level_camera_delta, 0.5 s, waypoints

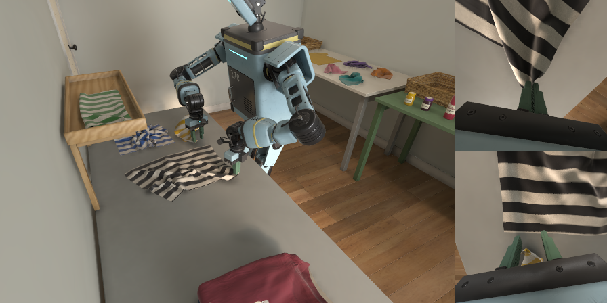R -156 736 1219, 0 100 0, -75 0 -67, 39. L 41 760 969, 0 100 1, 70 -1 72, 2. Base. Camera 1611, 0 56 83, 100 0 0

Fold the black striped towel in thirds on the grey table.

R551528522500522499500 L500500500500500500498 B500500500
